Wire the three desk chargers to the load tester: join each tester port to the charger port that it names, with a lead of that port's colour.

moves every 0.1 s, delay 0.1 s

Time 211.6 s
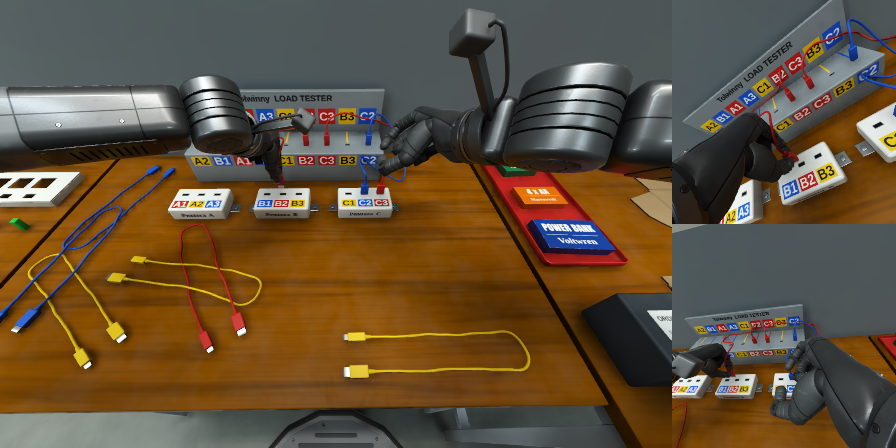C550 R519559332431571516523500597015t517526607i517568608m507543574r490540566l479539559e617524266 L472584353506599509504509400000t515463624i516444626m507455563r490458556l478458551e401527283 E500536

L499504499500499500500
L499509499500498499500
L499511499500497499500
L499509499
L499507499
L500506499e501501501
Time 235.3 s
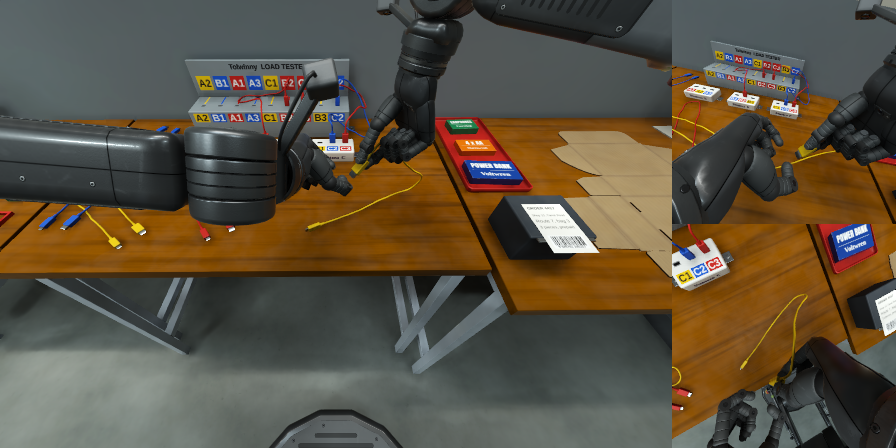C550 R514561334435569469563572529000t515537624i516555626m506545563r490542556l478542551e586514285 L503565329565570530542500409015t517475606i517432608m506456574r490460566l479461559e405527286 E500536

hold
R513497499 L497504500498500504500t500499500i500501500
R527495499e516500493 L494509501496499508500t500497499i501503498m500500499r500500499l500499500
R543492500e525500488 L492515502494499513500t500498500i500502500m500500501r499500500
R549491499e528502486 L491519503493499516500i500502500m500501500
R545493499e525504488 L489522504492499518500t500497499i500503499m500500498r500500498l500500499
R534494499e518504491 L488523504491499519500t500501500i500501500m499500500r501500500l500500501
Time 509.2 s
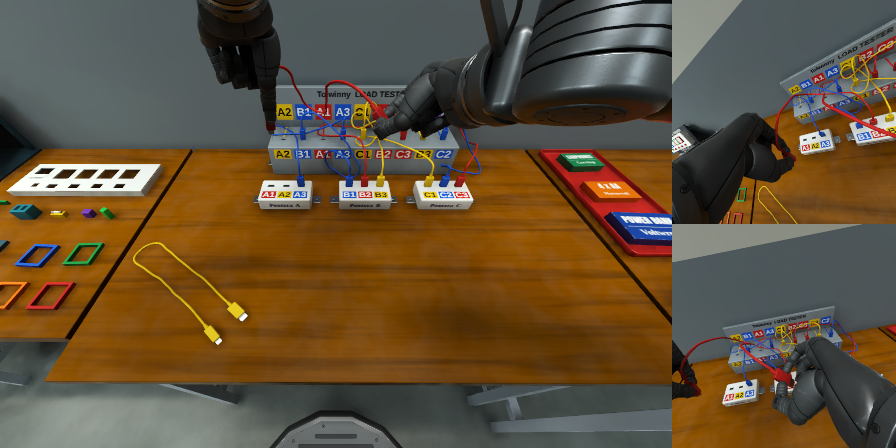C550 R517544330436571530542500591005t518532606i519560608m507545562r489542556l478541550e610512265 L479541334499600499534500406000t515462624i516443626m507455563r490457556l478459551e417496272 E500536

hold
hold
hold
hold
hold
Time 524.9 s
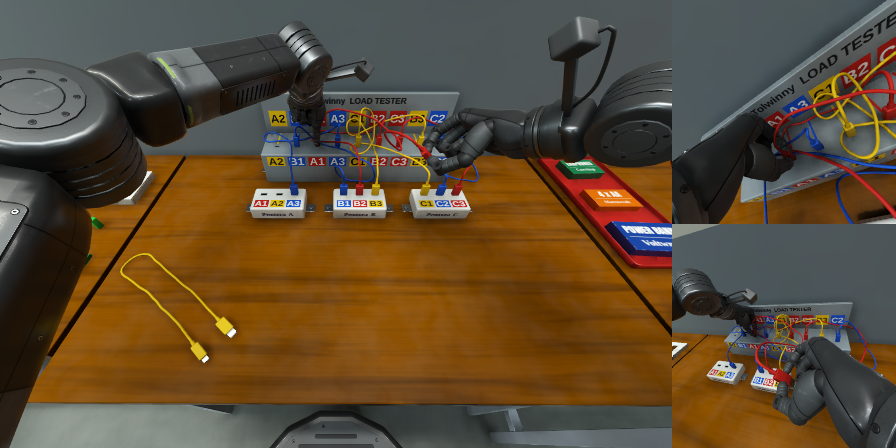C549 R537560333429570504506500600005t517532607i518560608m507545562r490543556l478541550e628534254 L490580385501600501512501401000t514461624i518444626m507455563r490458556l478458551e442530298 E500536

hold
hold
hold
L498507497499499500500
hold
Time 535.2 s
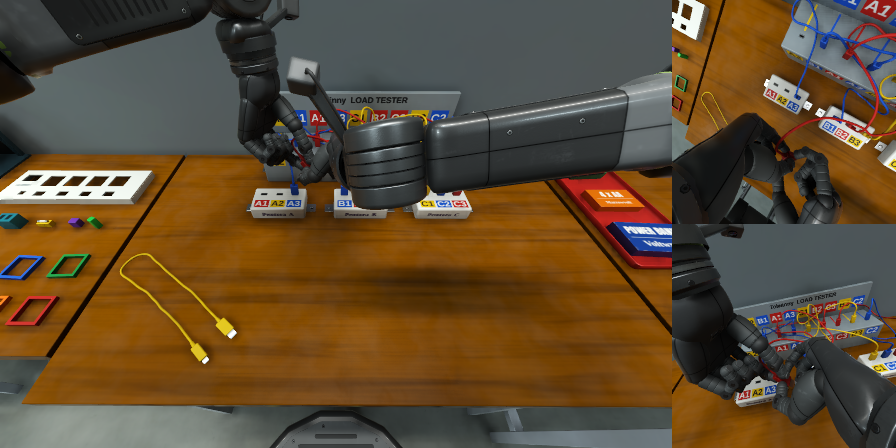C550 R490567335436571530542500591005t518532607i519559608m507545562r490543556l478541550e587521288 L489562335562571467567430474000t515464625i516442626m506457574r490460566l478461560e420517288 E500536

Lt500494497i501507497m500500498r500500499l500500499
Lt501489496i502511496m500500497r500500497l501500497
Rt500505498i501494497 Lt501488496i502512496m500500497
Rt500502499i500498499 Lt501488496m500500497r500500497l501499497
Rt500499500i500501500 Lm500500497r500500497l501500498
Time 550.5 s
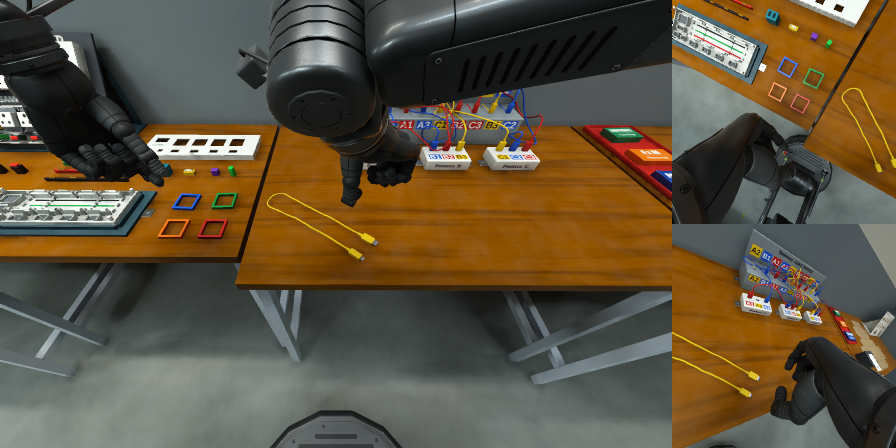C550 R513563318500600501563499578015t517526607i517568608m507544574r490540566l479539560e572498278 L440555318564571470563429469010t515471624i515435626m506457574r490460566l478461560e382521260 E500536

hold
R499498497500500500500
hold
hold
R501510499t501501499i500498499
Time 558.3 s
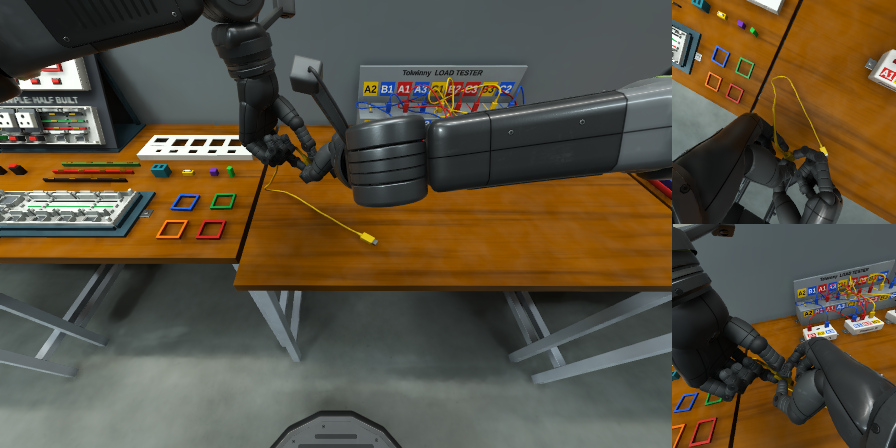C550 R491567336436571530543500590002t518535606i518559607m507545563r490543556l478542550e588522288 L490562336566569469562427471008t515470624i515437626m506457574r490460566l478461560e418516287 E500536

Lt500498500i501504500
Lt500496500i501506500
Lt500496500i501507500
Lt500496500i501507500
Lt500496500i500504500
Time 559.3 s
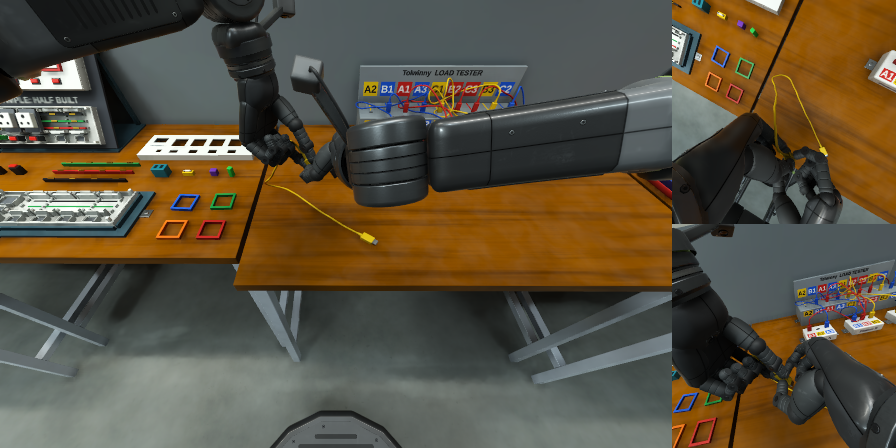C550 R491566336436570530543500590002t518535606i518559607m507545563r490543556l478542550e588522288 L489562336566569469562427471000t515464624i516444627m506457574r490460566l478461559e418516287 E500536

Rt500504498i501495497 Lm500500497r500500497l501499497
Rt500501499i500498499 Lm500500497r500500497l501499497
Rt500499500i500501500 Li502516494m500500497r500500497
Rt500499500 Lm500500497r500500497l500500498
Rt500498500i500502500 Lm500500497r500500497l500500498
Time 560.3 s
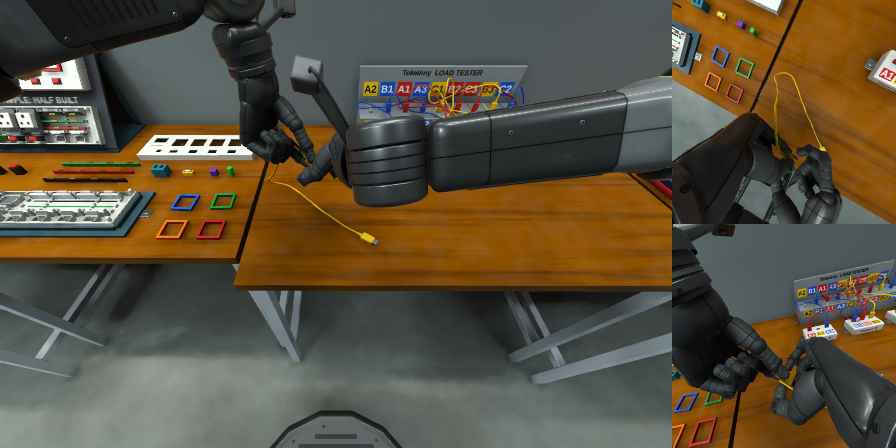C550 R491567336436571530543500590014t518527607i517567607m507544566r490543558l478540552e588522288 L490562336566569469562427471000t514464624i518446626m506457564r491459558l479459552e418516287 E500536

R501498499m500500506r500498506l501499505
R506495496m500499505r500500504
R511493494r500501503l500500503 Lm500499500r500499499
R517494491r500500502l500500502
R519497490e520499490
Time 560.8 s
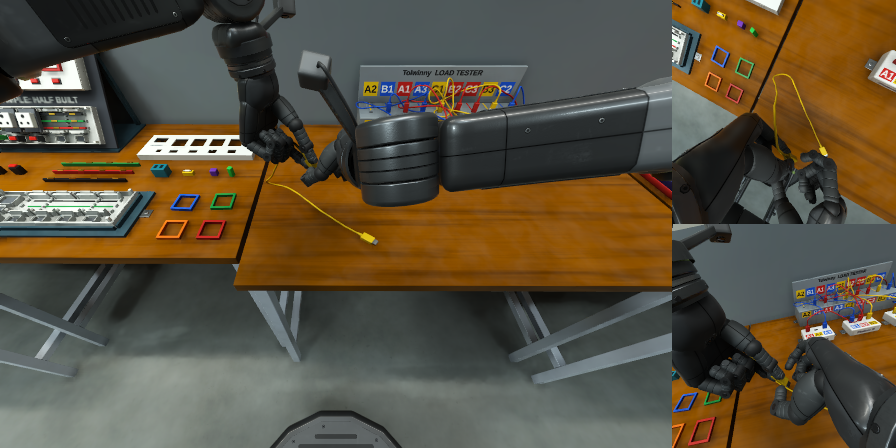C550 R494565334436570531543500590015t517526606i517568607m507544574r490541565l478539558e590521287 L490562336566569469562427471000t514464625i516446626m506455563r490458557l478458551e418516287 E500536

R518501491e517500491 Le502497499
R514503492
R508503495
hold
R501500499
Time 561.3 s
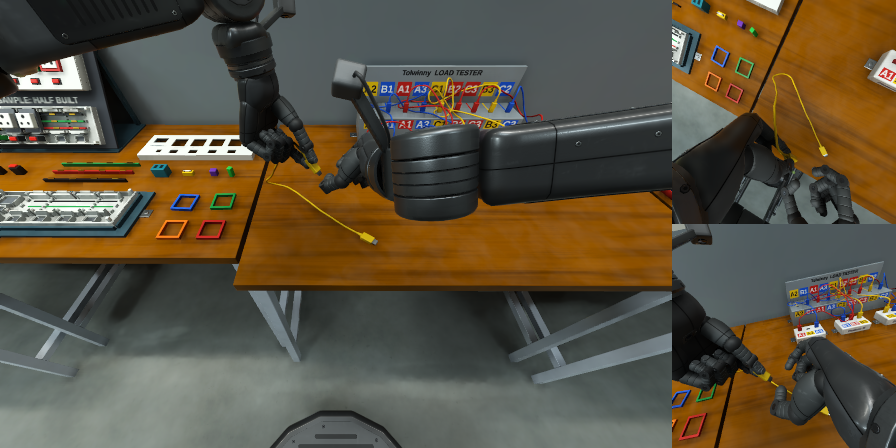C550 R500566331436570531543500590015t517526606i517568607m507543574r490541566l478539559e597522283 L490562336566569469562427471000t514464625i516446626m506455563r490458556l478458551e418515287 E500536

hold
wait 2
R503504499498501496500 L491497499
R506509498495502492500 L481496499
R510516498493503488500 L471494499
R512520497491504485500 L467494499
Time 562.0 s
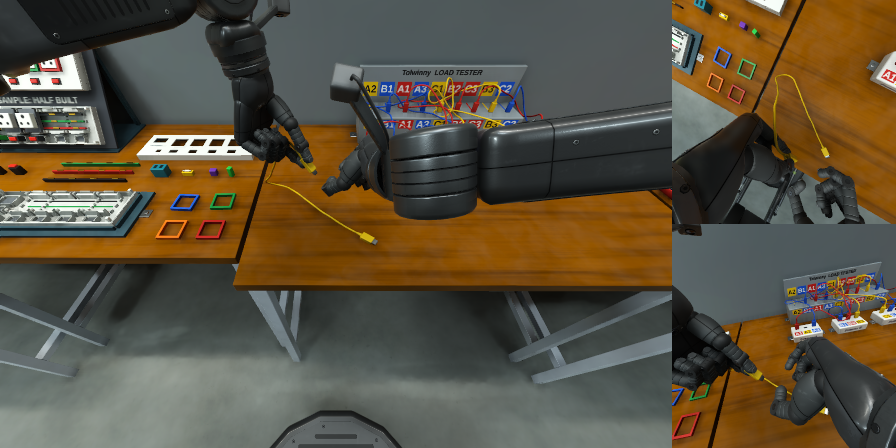C550 R501568331440574529544501590015t517526606i517568607m507543574r490541566l478539559e596521283 L486561336566569469562427471000t514464625i516446626m506455563r490458556l478458551e416516286 E500536

R514523498490504483500e486492504 L471495499
R515524498490504482500e483492505 L478496499
R516524498490504482500e481494506 L488497499
R515525497490504482500e479497508
R515527497490504482500e477499509
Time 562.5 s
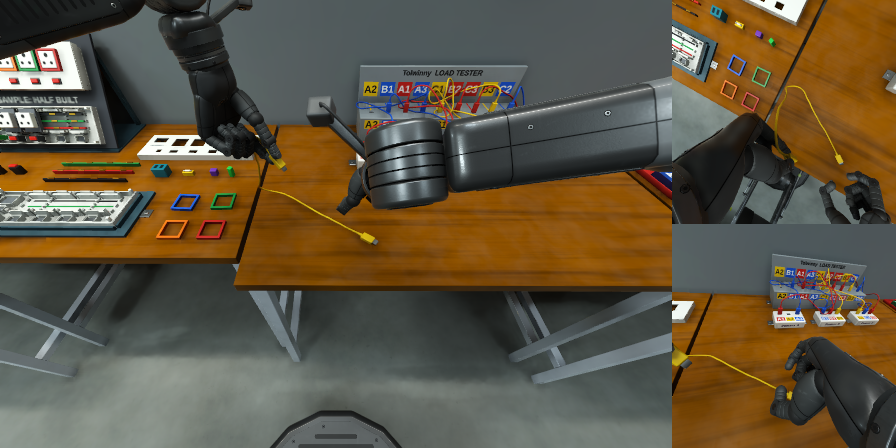C550 R509580330463591519550502586015t517526606i517568607m507543574r490541566l478539559e590518285 L475559336566568469562427471000t514464625i516446626m506455563r490458556l478458551e408517283 E500536

R515529498490505482500
R515529498490504483500
R513529498491504484500
R511523498493503488500
R507517498495502491500
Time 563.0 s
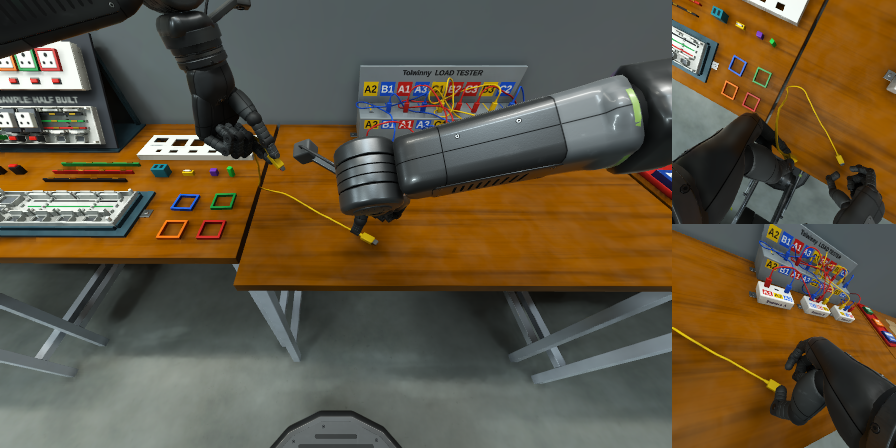C550 R517594329491600505556501583015t517526606i517568607m507543574r490541566l478539559e580519290 L475559336566569469562427471000t514464625i516446626m506455563r490458556l478458551e408517283 E500536

R505508499
R502504499499501498500
hold
hold
hold
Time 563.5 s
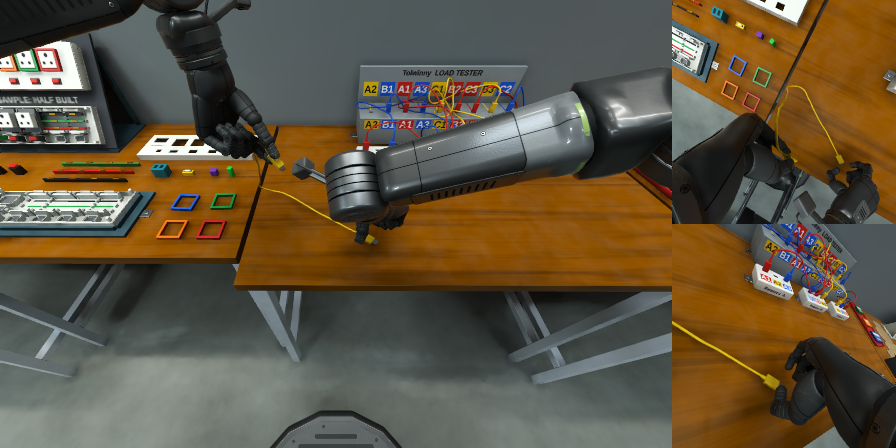C550 R519599328500600500559500581015t517526606i517568607m507543574r490541566l478539559e577521292 L475559336566569469562427471000t514464625i516446626m506455563r490458556l478458551e408516283 E500536

R501508499
R501516499
R501520499e495510505
R500517499
R500514499
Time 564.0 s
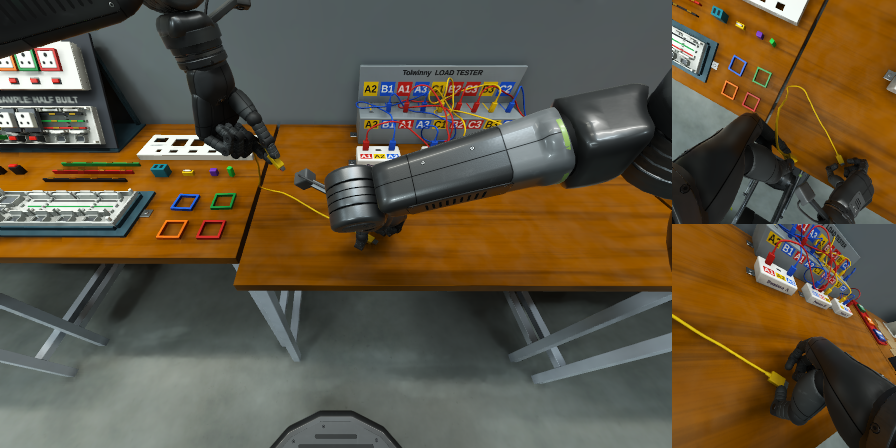C550 R520605328500600500559500581015t517526606i517568607m507543574r490541566l478539559e576524293 L475559336566569469562427471000t514464625i516446626m506455563r490458556l478458551e408516283 E500536

R501511499
R501507499
hold
Ri500500501
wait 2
R500501499
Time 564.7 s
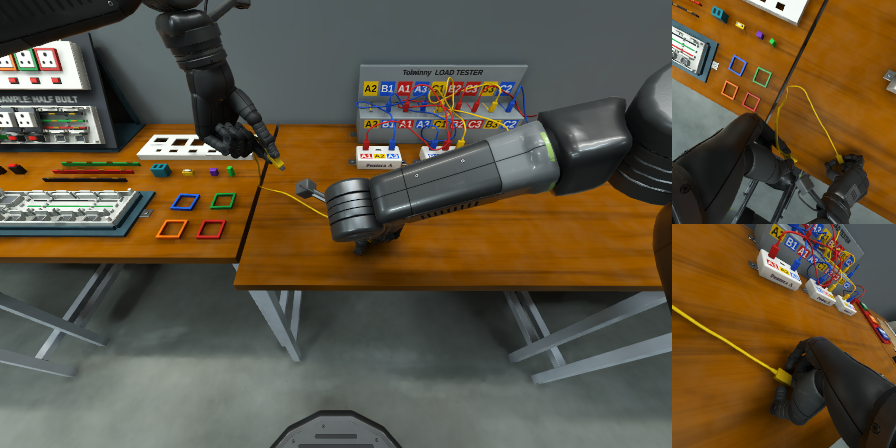C550 R520609328500600500559500581015t517526606i517568607m507543574r490541566l478539559e575526294 L475559336566569469562427471000t514464625i516446626m506455563r490458556l478458551e408516283 E500536

Rt500503500i500498501
Rt500505500i500496501
hold
Ri500496500
Ri500496500
Ri500496501
Rt500502500i500496501
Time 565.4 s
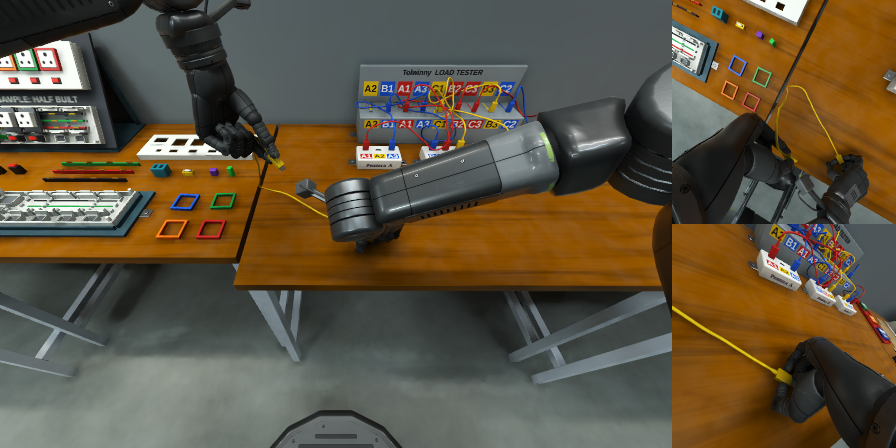C550 R520609328500600500559500581007t517531606i518563607m507543574r490541566l478539559e575526294 L475559336566569469562427471000t514464625i516446626m506455563r490458556l478458551e408517283 E500536

Rt500503501i500496501
Rt501500500i500499500
Rt501504498i501496498m500500498r500500499l501501499
Rt501508496i501493496m500500497r500500497l501500497
Rt501509496i502492496m500500497
Rt501510496i502491496m500500497r500500497l501500497
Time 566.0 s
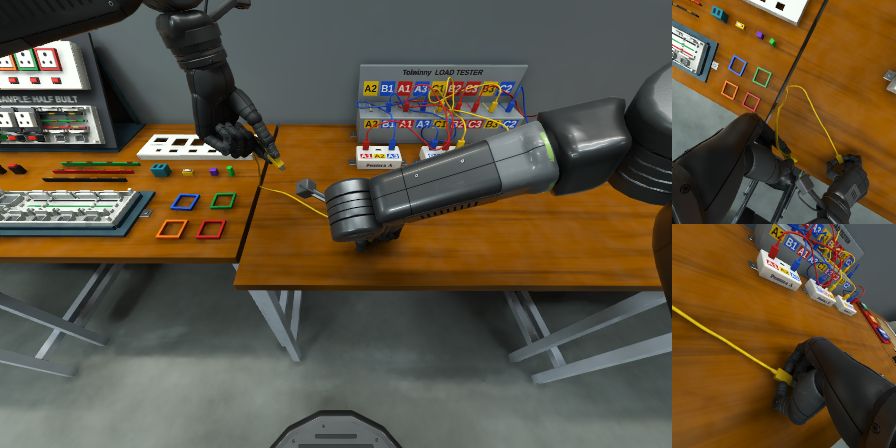C550 R520609328500600500559500581005t518532606i518561607m507544572r490541564l479539558e575526294 L475559336566569469562427471000t514464625i516446626m506455563r490458556l478458551e408516283 E500536

R501497499m500500497r500500497l501501497
R500492499m500500497
R500484499i501490496m500500497r500500497l500500498
R500476499m500500497l500500498 L501498498501501500500
R501465499501499501500i501490495m500500497r500501497l500500498 L502495498503504502500
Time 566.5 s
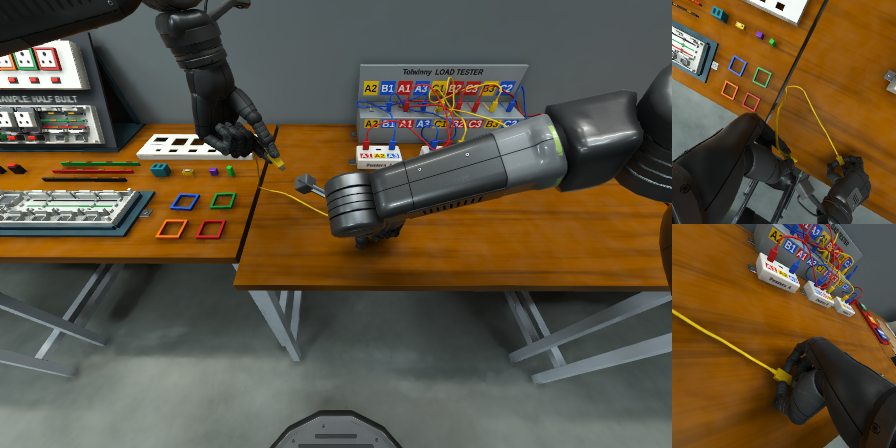C550 R520605328500600500559500581004t518533606i519561608m507544567r490541560l479540554e575525293 L475559336566569469562427471000t514464625i516446626m506455563r490458556l478458551e408516282 E500536

R501456499503499504500e512477487 L503492498506507505500
R501450499506498509500m500501497r500501498l500501499e522475482 L505489499508510508500
R502449500508497514500 L506487498510512510500
R502451500510495517500 L506486498511513511500
R503452501510495518500r499501499l500501499 L506485498512514510500
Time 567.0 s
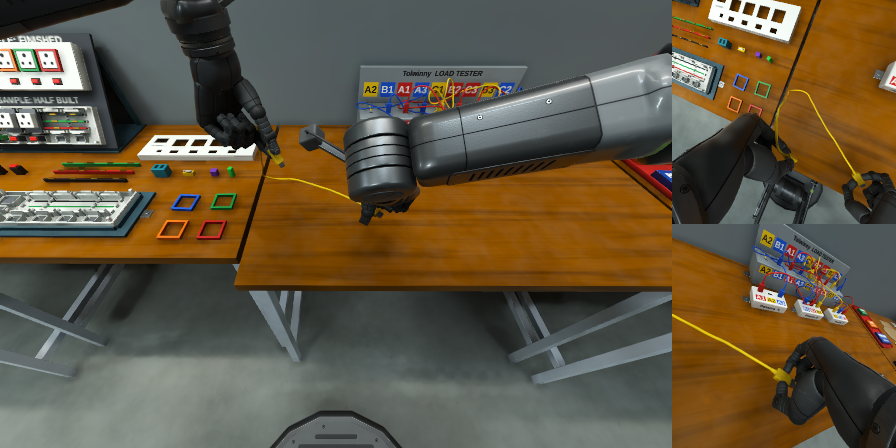C550 R519585329487599508556501583005t518533607i518560608m507545563r490542557l479541552e584516287 L476556336554578469564438455000t514464625i516446626m506455563r490458556l478458551e411513282 E500536

R502452501511495519500e537496477 L506485498512514510500
R501453501511495519500 L506486498512514510500
R501454500511495518500 L506486498512513511500
R501454501510495518500 L505486498512514510500e508486493
R501455501510496517500 L505487497511514510500
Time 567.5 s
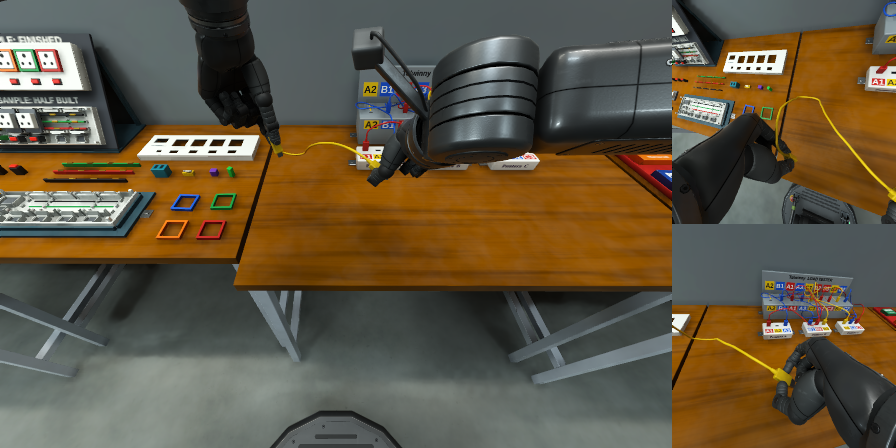C550 R519562330457588523548501587005t518533607i518560608m507545563r490542556l478542551e601514276 L477550336532591476560460430000t514464625i516446626m506455563r490458556l478458551e415507280 E500536

R501458501509496517500e523505482 L505487497511514510500
R500465500508496514500 L505487497512513510500
R500472500507497511500 L505486497512514510500
R500484500504498506500 L504487496511513510500
L504488497511513510500
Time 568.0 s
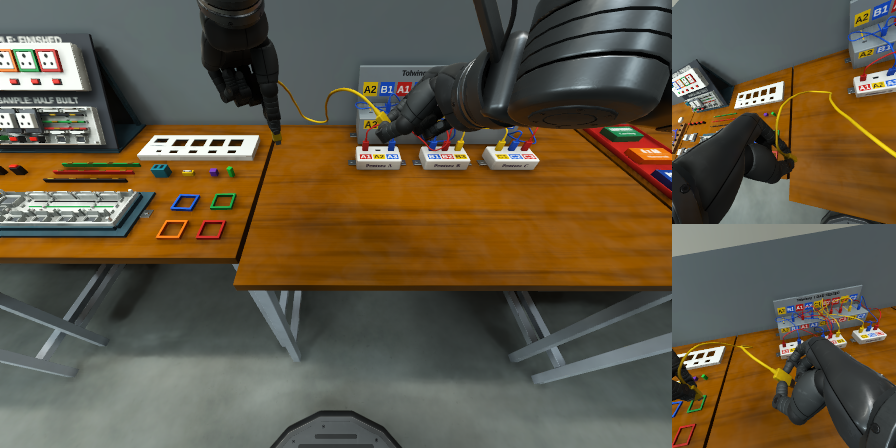C549 R518545331437572530543500590005t518533607i518560608m507545563r490542556l478542551e611517268 L479544336512599489546484412000t514464625i516446626m506455563r490458556l478458551e417501277 E500536

R499499500500500501500 L504490497509511508500
L503491498508509507500
L501494498
hold
hold
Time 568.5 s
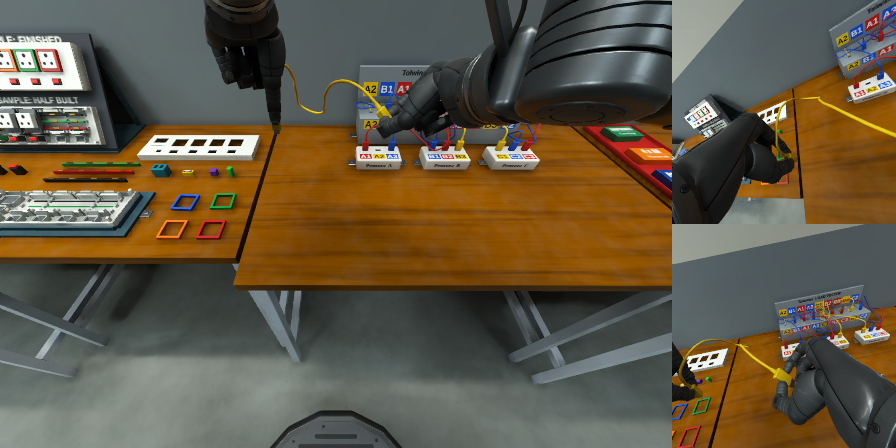C550 R518544331436571530543500590005t518533607i518560608m507545563r490542556l478542551e612517268 L480541335500600500533500406000t514464625i516446626m506455563r490458556l478458551e418498274 E500536

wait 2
L499499499
R499499499 L498499499
hold
L499499499500501500500
hold
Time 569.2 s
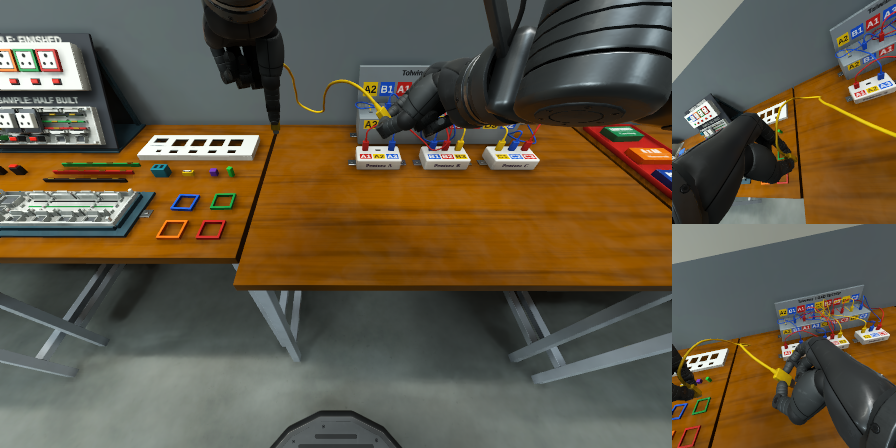C550 R518544331436571530543500590005t518533607i518560608m507545563r490542556l478542551e612517268 L480541335500600500534500406000t514464625i516446626m506455563r490458556l478458551e418498274 E500536

hold
hold
hold
B506495500
B515488500
R501500501 B526479501
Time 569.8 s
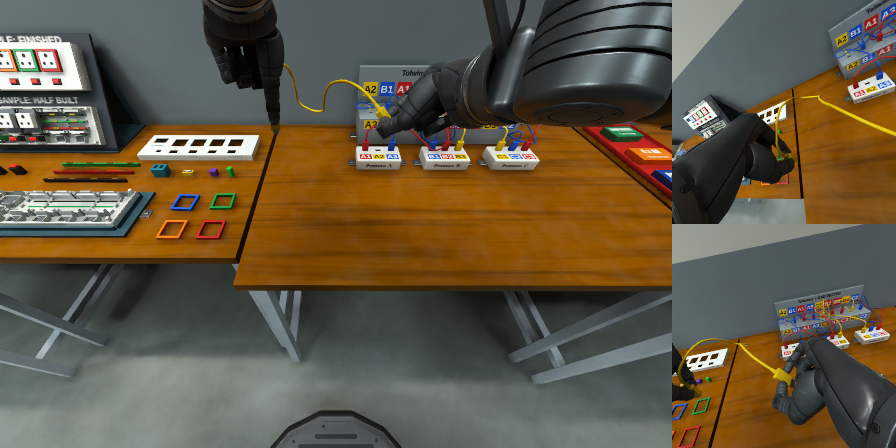C549 R518544332436571530543500590005t518533607i518560608m507545563r490542556l478542551e613518269 L480541335500600500533500406000t514464625i516446626m506455563r490458556l478458551e418498275 E500536

B535471501
B543464500
Rt500509495r500501499 B548461500
B551459500
B550460501
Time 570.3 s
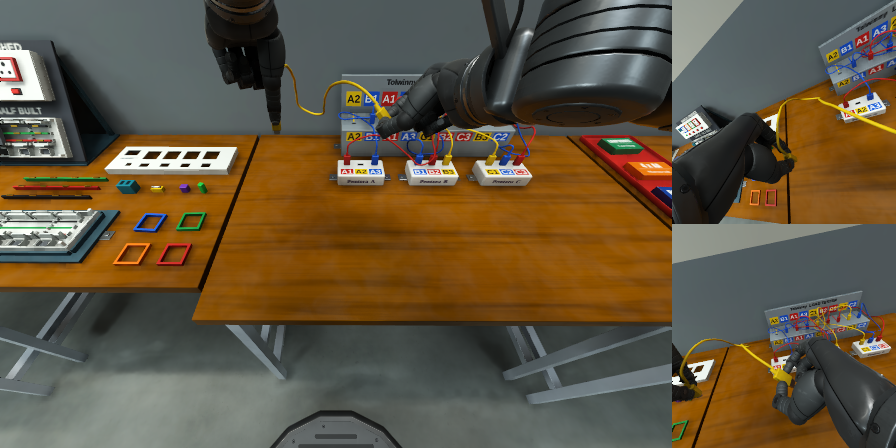C549 R518544332436571530543500590005t518533606i518560608m507545563r490542556l478542551e612518268 L480541336500600500533500406000t514464625i516446626m506455563r490458556l478458551e418498274 E500536

B546463501
B540467501
B532473500
B523481500
B512490500
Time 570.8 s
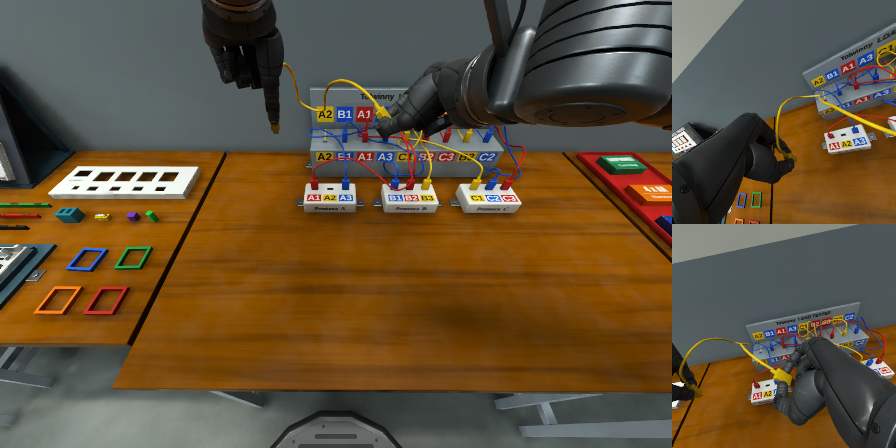C550 R518544331436571530543500590005t518533606i518560608m507545563r490543556l478542551e611517267 L480541335500600500533500406000t514464625i516446626m506455563r490458556l478458551e417497273 E500536

hold
R497498497
hold
hold
hold
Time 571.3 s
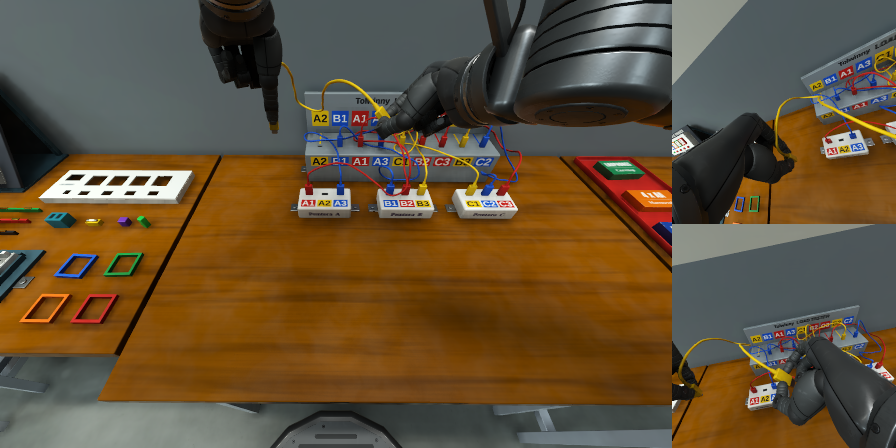C549 R518544331436571531543499590005t518533606i518560608m507545563r490543556l478542551e612517269 L480540335500600500533500406000t514464625i516446626m506455563r490458556l478458551e418498274 E500536

hold
hold
hold
hold
R503502500500498500500 L502503511500502499500
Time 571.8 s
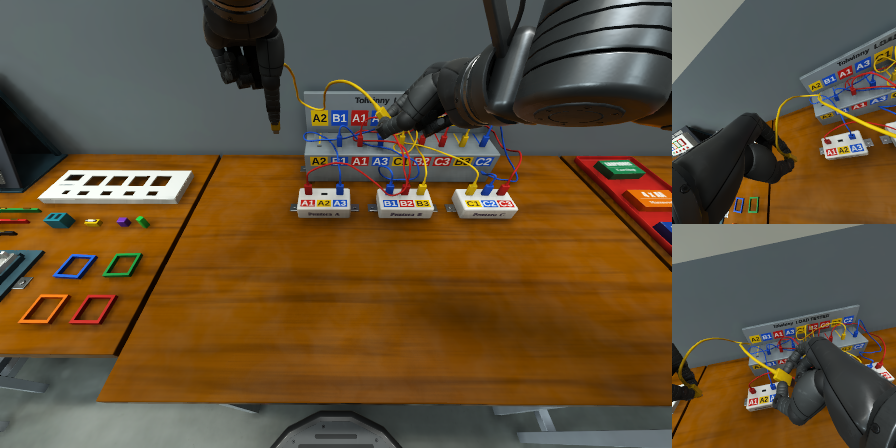C550 R518544331436571530543500590005t518533606i518560608m507545563r490543556l478542551e612517268 L480541335500600500533500406000t514464625i516446626m506455563r490458556l478458551e418498274 E500536

R507505500500496500500 L505508524500504499500
R512509501500494500500 L508513539501506498500
R514510501500492500500 L510515547501506498500
R517512500500491500500 L511516552502507497500e520520523
R519513500500490500500 L512517554502508497500e524522524
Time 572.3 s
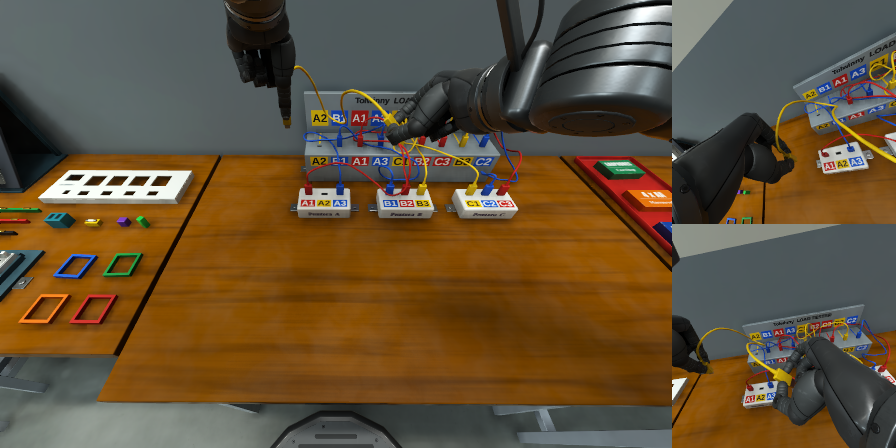C550 R522547332434571526536500593005t518533606i518560608m507545563r490543556l478542551e617522266 L483545348502600500527499404000t514464625i516446626m506455563r490458556l478458551e421503280 E500536

R521514500501489500500 L512517555502508497500e526526524
R521514501501488500500 L512518555502508497500e530528524
R520515501500489500500 L511522553502508497500
R518514501500490500500 L510526549502508497500
R516512500500491500500 L507535537502506498500
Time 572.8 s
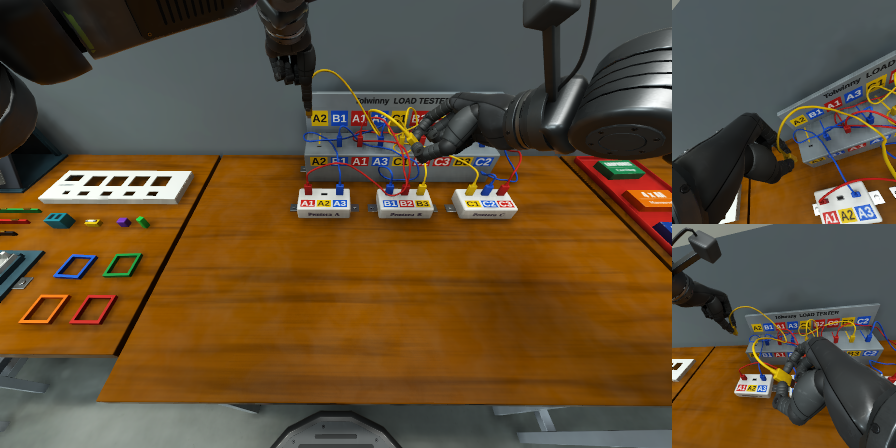C549 R531555332430571514519500598005t518533606i518560608m507545563r490543556l478542551e625532258 L489554374507600501514500401000t514464625i516446626m506455563r490458556l478458551e434515291 E500536

R513509500500492500500 L504540524
R510507500500494500500 L501536511
R507504500500495500500 L499526503
R503502499 L499514499
R501500499 L499506498
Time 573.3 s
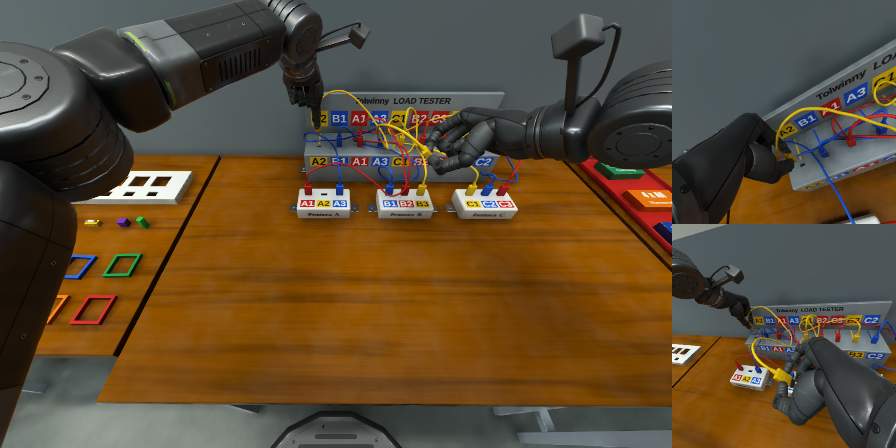C550 R537560332429570505507500600005t518533606i518560608m507545563r490543556l478542551e629537253 L491571386508600502508501400000t514464625i516446626m506455563r490458556l478458551e440528297 E500536

hold
R500499499
hold
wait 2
L501500497499498499500
L502502496499495499500e506499500
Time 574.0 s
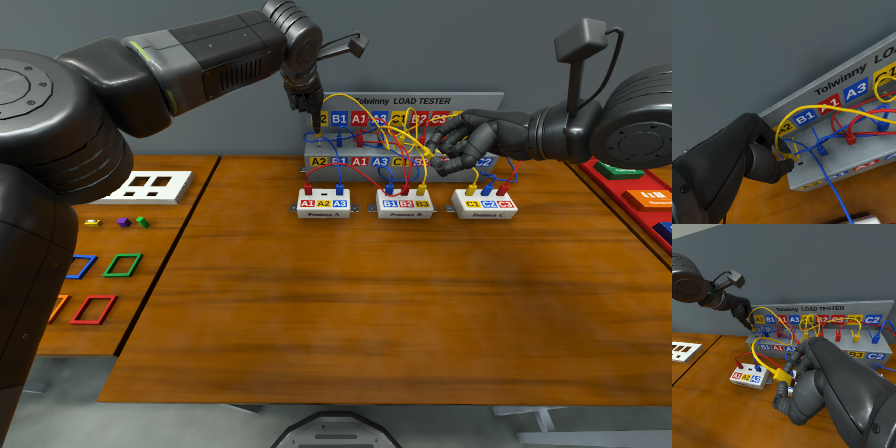C549 R538560332429570504506500600005t518533606i518560608m507545563r490543556l478542551e629537253 L491573386508600502509501400000t514464625i516446626m506455563r490458556l478458551e440528297 E500536

L502506496499495499500e505500500
L500510497e502501500
L497510500e500505501
L494508502
Rt499509496i502490494 L493504504
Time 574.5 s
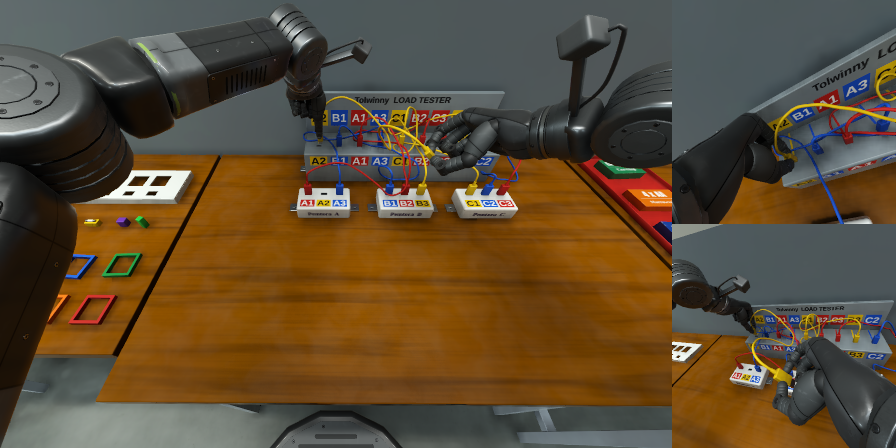C550 R538560332429570504506500600005t518533606i518560608m507545563r490543556l478542551e629537253 L492576385509600501514500401000t514464625i516446626m506455563r490458556l478458551e440528297 E500536

L494500504
L498499501
L502499496
L503501495
L501501497
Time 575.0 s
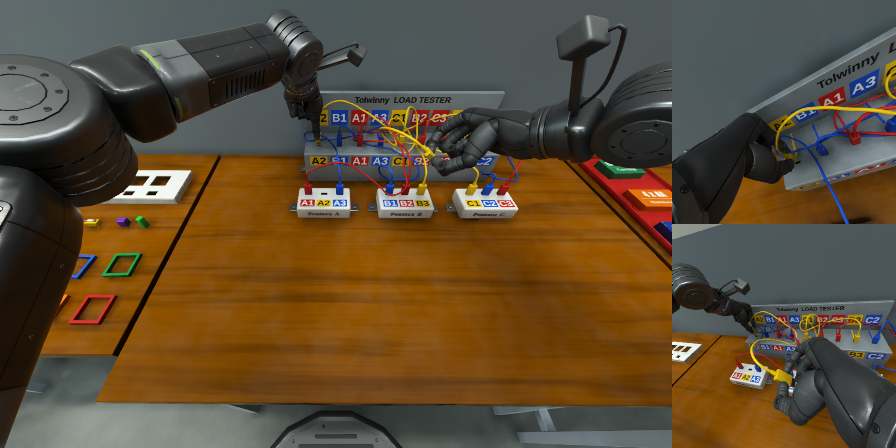C550 R538560332429570504506500600005t516533606i518560608m507545563r490543556l478542551e629537253 L491577386509600501514500401000t514464625i516446626m506455563r490458556l478458551e441529297 E500536

L499503499
L499504499
hold
hold
hold
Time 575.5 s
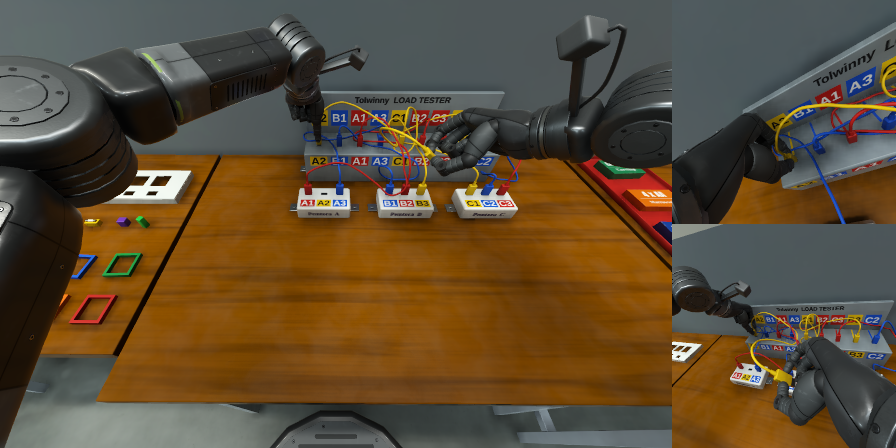C550 R538560332429570504506500600005t516533606i518560608m507545563r490543556l478542551e629537253 L491578386509600501514500401000t514464625i516446626m506455563r490458556l478458551e440530298 E500536

L499502499500499500500t503480493i504522491
L499502498500498500500t504474489i506529486
Lt505473489r500499500
Rt502509496 L499501498500499500500
L499502499
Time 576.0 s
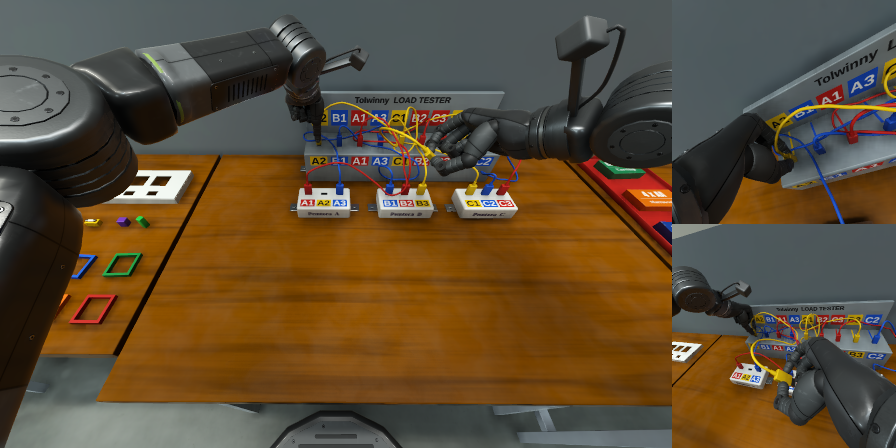C550 R538560332429570504506500600005t516533606i518560608m507545563r490543556l478542551e629537253 L491578386509600502515500401000t514464624i516446626m506455563r490458556l478458551e440530298 E500536

L499503499500499500500
L499505498
L499506498500498500500
L499509498499498500500
L499511498499497500500
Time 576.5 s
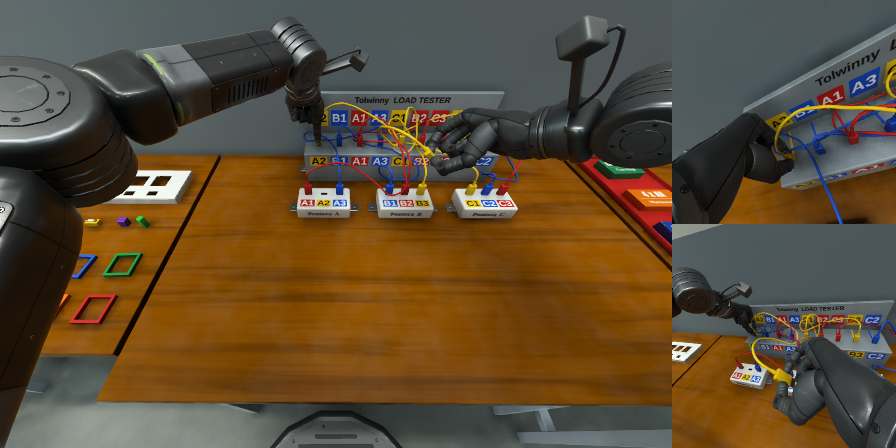C550 R538560332429570504506500600005t517533606i518560608m507545563r490543556l478542551e629537253 L491579386510600502517501401000t514464624i516447626m506455563r490457556l478458551e440530298 E500536

L499514498
L499514498
hold
hold
hold
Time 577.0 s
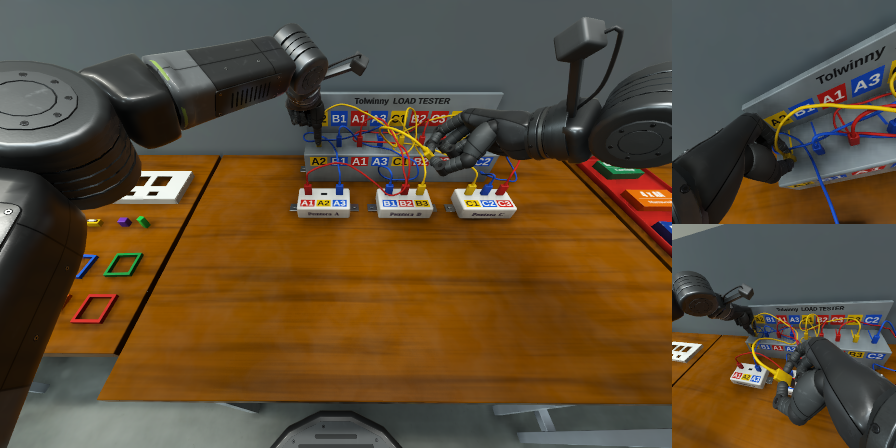C549 R538560332429570504506500600005t517533606i518560608m507545563r490543556l478542551e629537254 L491580386510599503520501402000t514464624i516447626m506455563r490457556l478458551e441531299 E500536

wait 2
L499507498t504477491i505525489r500500499
L499503498t503480492i504522490
L499499499t503482493i504521491
L499496499t503483494i503519492
L499495498t503484494i503517493
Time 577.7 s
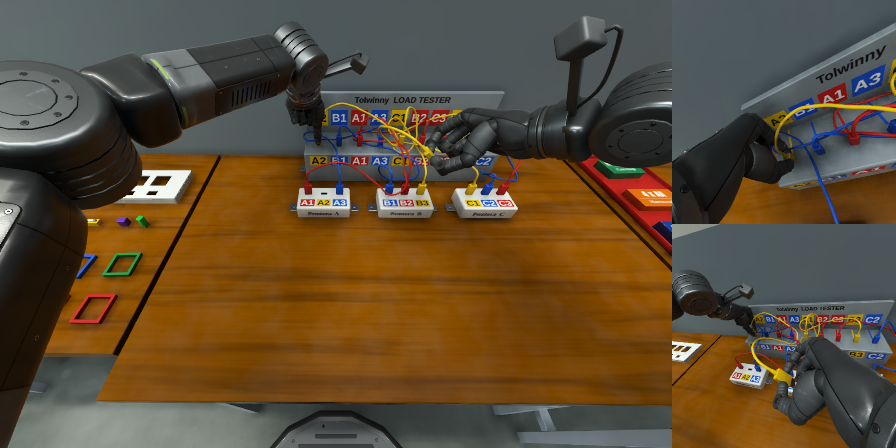C550 R538560332429570504506500600005t517533606i518560608m507545563r490543556l478542551e629537253 L491580386510600502520500402000t513465624i517447626m506455563r490457556l478458551e441531298 E500536

Lt503484495i502516494
hold
Lt502485495
Lt503485495
L500497498t502493498i499509497
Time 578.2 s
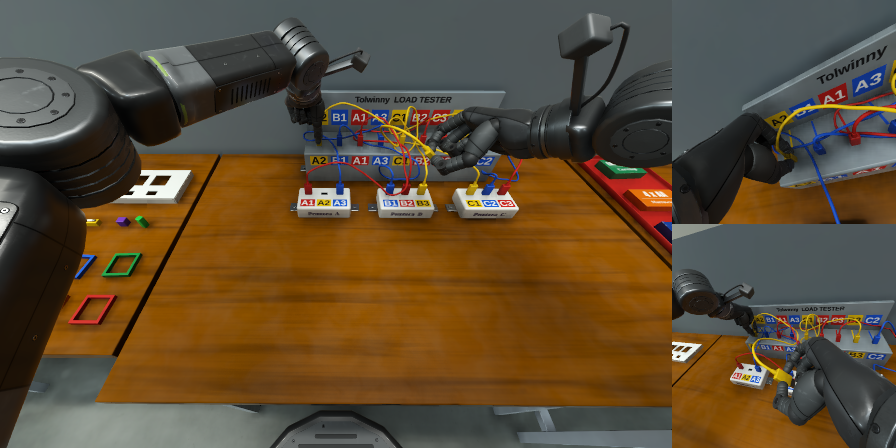C550 R538560332429570504506500600005t517533606i518560608m507545563r490543556l478542551e629537252 L491580385509600502520500402000t514465624i521447626m506455563r490457556l478458551e441530297 E500536

L500499498t501500500i501500500
Lt501501500i501499500
Lt501501500i501499500
Lt500502500i500498500
L499501499500499500500t500502500i500496500m500500501r500500501
R496500499 L499496499t501508500i498487499m500501505r500502504l500502504
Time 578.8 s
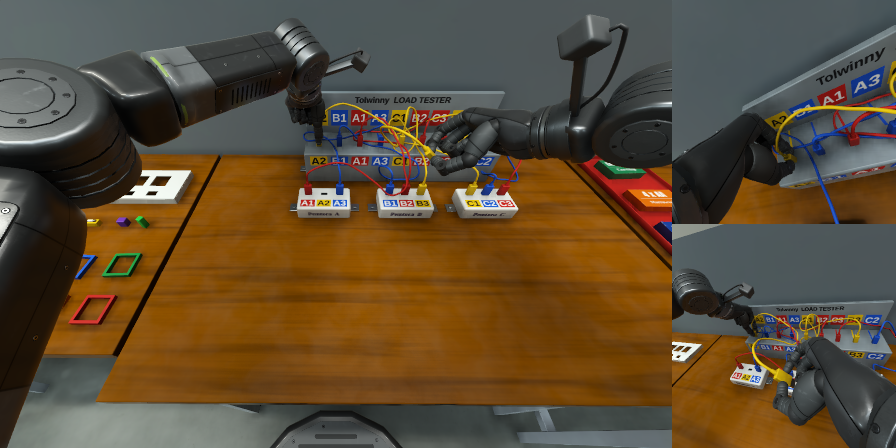C550 R538560332429570504506500600005t517533606i518560608m507545563r490543556l478542551e629537253 L491579385510600502520500402002t514467625i521446627m506455563r490457556l478458551e441530298 E500536

R491500499501501500500 L499489498i496483497m500500506r500501503l500501503
R487501499501503500500 L498477499t501503500i494487497m500500506r500502507l501502506
R484501499500504500500e493492510 L498469499t501498499i497496499m500500506e508487496
R482501499500504499500 L497462494498499499500t500497500i497503501m500501505r500500504l500500503
R480501500500504499500 L495457485496496497500i499504501m500500502r500500502l500500502
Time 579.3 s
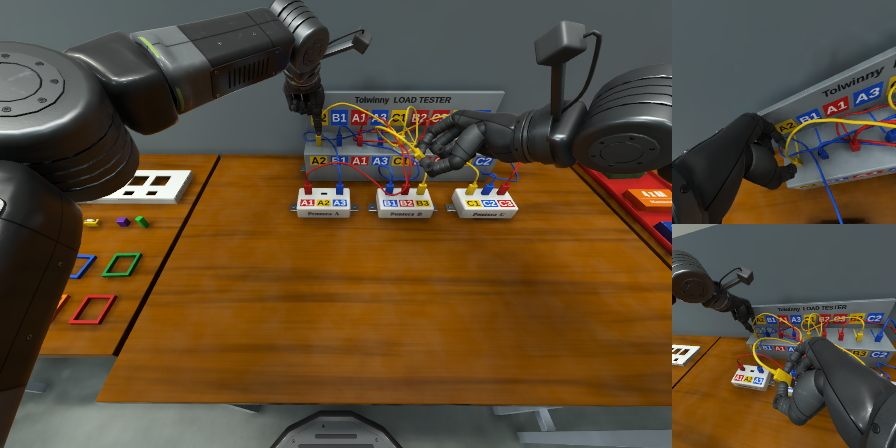C550 R533560332429570507510500600005t517533606i518560608m507545563r490543556l478542551e628536255 L491571385510600502521500402013t515472624i516432625m506456572r490460563l479461557e442527297 E500536

R477502500500505500500 L491462475492491495500m500500502r500500502l500500502
R474502499500506500500 L488475466490487494500m500500501
R473502499500506500500 L488489460487485493500
R473503500500506500500 L487494458487485492500e475487491
R473503500500506500500 L487496457486484492500
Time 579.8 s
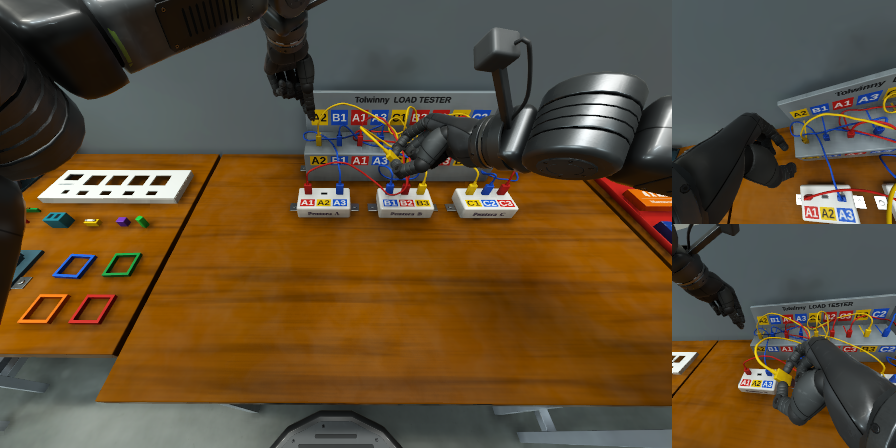C550 R523562333431571513518500598005t517533606i518560608m507545563r490543556l478542551e622532263 L488558371519598490536484408010t515471625i515435625m506456574r490460566l479461559e437518293 E500536

R473503500501506500500 L486496457486484492500
R474503500501506500500e477493523 L487497457486484492500
R474503500500506500500e475492522 L486497457486485492500
R473502500500506500500e473492522 L487497457486485491500
R473502499500506500500e472494522 L486497457486484491500
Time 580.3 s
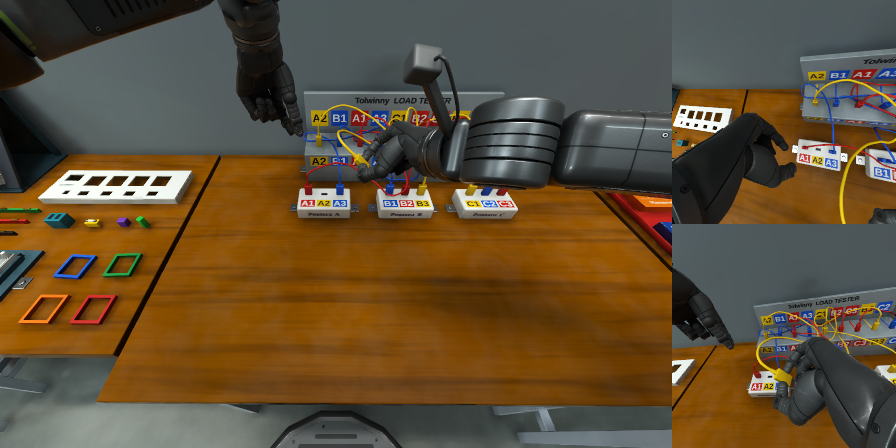C550 R510564334432571520528500596005t517533606i518560608m507545563r490543556l478542551e612529274 L482557351536590477554459426010t515471625i515435625m506456574r490460566l479461559e424515289 E500536

R473503500500506500500e471495521 L487497457486484492500e471500487
R474503500500506500500 L487497456486484492500e471500486
R476502500500505500500 L488497457486485492500e471501485
R479502499501505500500 L489498458486485492500e472503485
R482501499501504500500 L496501468488486493500
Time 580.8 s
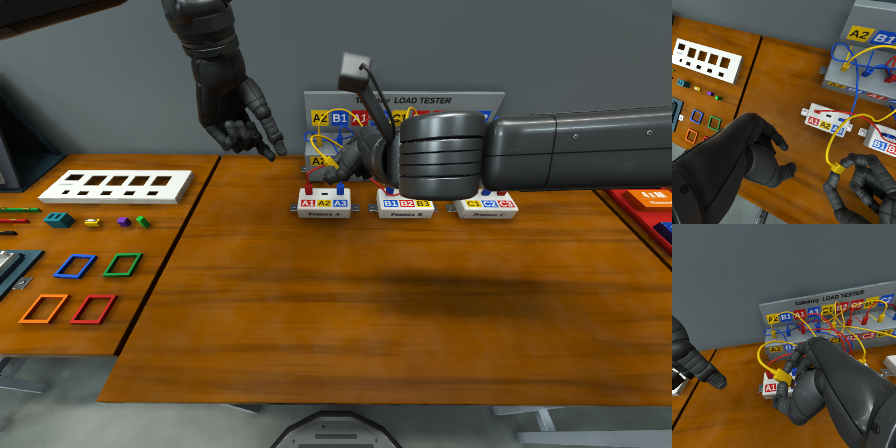C550 R499566334434571526537500593005t517533606i518560608m507545563r490543556l478542551e599526284 L477555331555578470563438453010t515471625i515435625m506456574r490460566l479461559e409514282 E500536

R485501499500504500500 L507506483490489494500
R487501500500503500500 L516510499494493496500
R489501500500503500500 L520510509497497498500
R492501500 L516507511
L509503506
